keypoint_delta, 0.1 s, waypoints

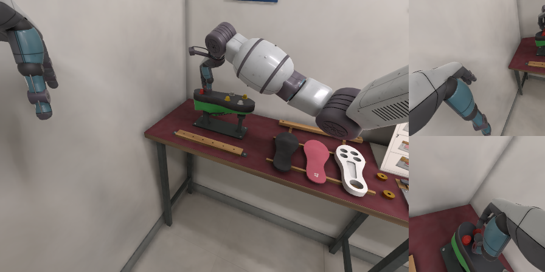R 21 338 839, 0 100 -1, -16 1 99, 4, tips 21 40 133, 27 73 135, 9 54 79. L -293 161 351, 0 100 0, 51 0 -86, 119, tips 21 13 152, 30 -130 154, 6 -130 154. Base. Camera 497, 2 58 82, 100 -4 0

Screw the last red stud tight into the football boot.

R496499502521501504489501497t502498500i500502500m500500501 L501500500 B500500500
